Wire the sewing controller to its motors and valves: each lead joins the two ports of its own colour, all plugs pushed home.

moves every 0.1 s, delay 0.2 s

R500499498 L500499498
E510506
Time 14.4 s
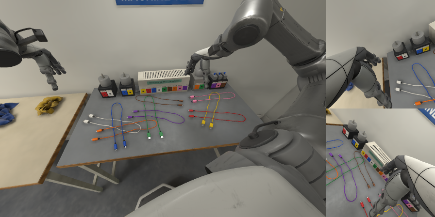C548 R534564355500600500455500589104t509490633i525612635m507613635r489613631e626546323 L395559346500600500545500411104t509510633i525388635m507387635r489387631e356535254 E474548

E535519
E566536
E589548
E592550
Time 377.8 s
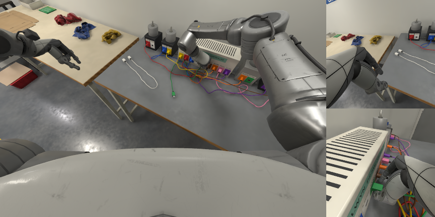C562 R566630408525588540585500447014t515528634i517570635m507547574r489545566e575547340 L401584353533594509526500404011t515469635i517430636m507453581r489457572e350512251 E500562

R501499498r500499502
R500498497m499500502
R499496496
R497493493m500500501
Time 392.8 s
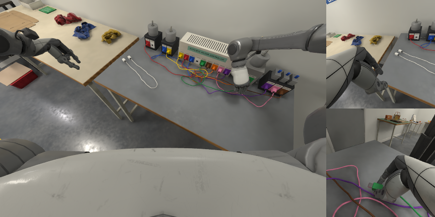C562 R613625349542591494488499401006t516532634i517561635m507548567r489547560e622535317 L401583354533594509526500404011t515469635i517430636m507453581r489457572e350512251 E500562

R536500493t504516496i502486495m500500501
R529500493t504516496
R522500493t504515496
R512499496t504515496i503485494
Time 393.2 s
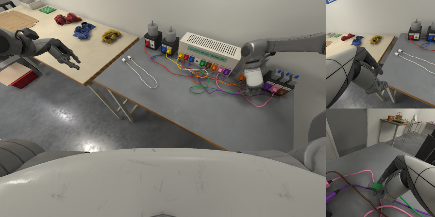C562 R629626347542591494488499401006t516533634i517561635m507548567r489547560e628535311 L401583354533594509526500404011t515469635i517430636m507453581r489457572e350512251 E500562

hold
R500499499
hold
R499497499501498500500
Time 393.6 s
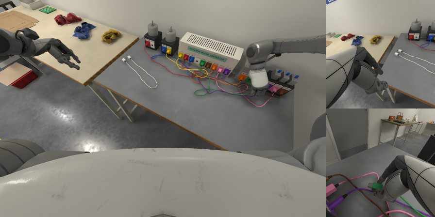C562 R633626345542591494488499401006t516533634i518561635m507548568r489547560e630534308 L401583354533594509526500404011t515469635i517430636m507453581r489457572e350512251 E500562

R498486502501490500500
R496476505500480500500
R494475507500471499500e497476499
R492481507500467499500e497476498
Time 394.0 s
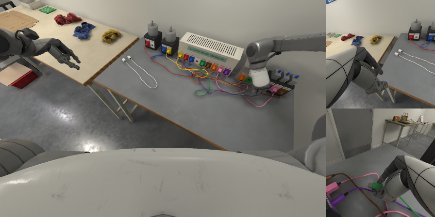C562 R633622346542591499497500400006t516533634i518561635m507548568r489547560e630532308 L401583354533594509526500404011t515469635i517430636m507453581r489457572e350512251 E500562

R492489508500465500500t504517495i502483493
R494494508499465500500t505520493i503480491
R496498509500465499500t505523492i504477490
R497503510500466500500t506527490i505474487
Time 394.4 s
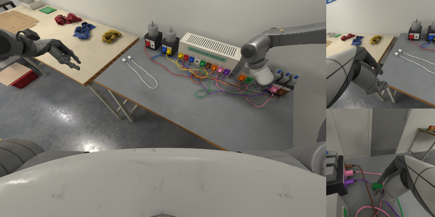C562 R630616351538591519544500410006t516533634i518561635m507548568r489547560e631523306 L401584354533594509526500404011t515469635i517430636m507453581r489457572e350512251 E500562

R500510514500469500500t506529489i505472486
R503516517500475500500t506533487i506469484
R505522518501485500500
R507524516
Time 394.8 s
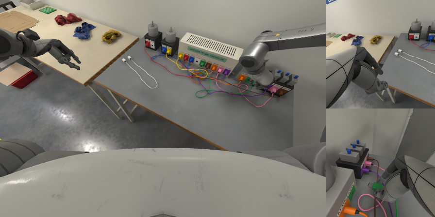C562 R628619357526591534580500440005t516533634i517561635m507548568r489547560e632520303 L401584354533594509526500404011t515469635i517430636m507453581r489457572e350512252 E500562

R506521512i506469483
R505515507e493509511
R503508502t505529489i505472486
R501502500t505521493i504479491m500501499
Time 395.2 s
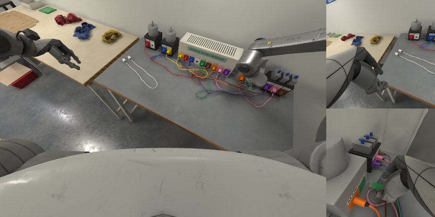C562 R630628364522590536585500447005t516533634i518561635m507548568r489547560e630525306 L401584354533594509526500404011t515469635i517430636m507453581r489457572e350512251 E500562

R500499499500500500500t504514496i502486495
Rt504514496
Rt504514496
Rt504514496i503484494
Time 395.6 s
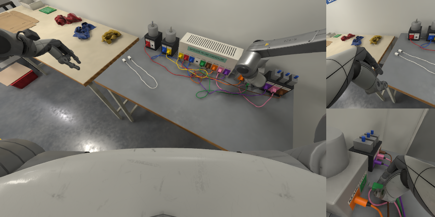C562 R631630364522590536585500447006t516533634i517562635m507549567r489547560e629526308 L401584354533594509526500404011t515469635i517430636m507453581r489457572e350512251 E500562

Rt504514496m500499501
R501499502501500500500t504514496
R503498505502500499500t504514496
R503498506t504514496
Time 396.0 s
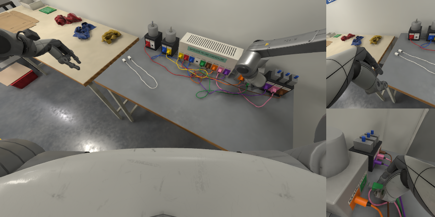C562 R631630364522590536585500447006t516533634i518562635m507549567r489547560e629526308 L401584354533594509526500404011t515469635i517430636m507453581r489457572e350512251 E500562

R502499504t504514496
R502499503t504514496
R502498502t504514496
Rt504514496
